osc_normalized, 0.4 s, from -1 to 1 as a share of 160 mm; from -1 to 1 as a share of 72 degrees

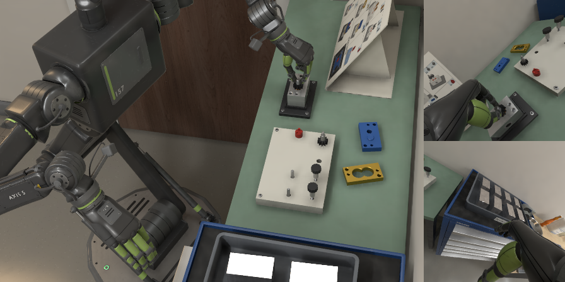R 401 -374 204, 0 0 -100, 100 0 0, 96, tips 15 -12 123, 21 106 124, 4 106 125, -13 107 122, -28 104 102. L 403 343 93, 3 -1 -100, -99 -17 -3, 0, tips 15 -36 124, 16 -57 125, 7 -45 63, -10 -43 56, -22 -42 51. Base. Camera 1031 -796 1302, -44 51 -74, 82 57 -10

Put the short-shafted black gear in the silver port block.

[-0.002, -0.002, 0.000, 0.000, 0.000, 0.000, -1.00, 0.000, 0.000, 0.000, 0.000, 0.000, 0.000, 0.000, 0.000, 0.000, 0.000, 0.000, 0.000, 0.000, 0.000, 0.000, -0.004, -0.002, -0.019, 0.000, 0.000, 0.000, 1.00, 0.000, 0.044, 0.018, -0.004, -0.042, 0.020, 0.000, 0.000, 0.000, 0.000, 0.000, 0.000, 0.000, 0.000, 0.000, 0.000, 0.000, 0.000]
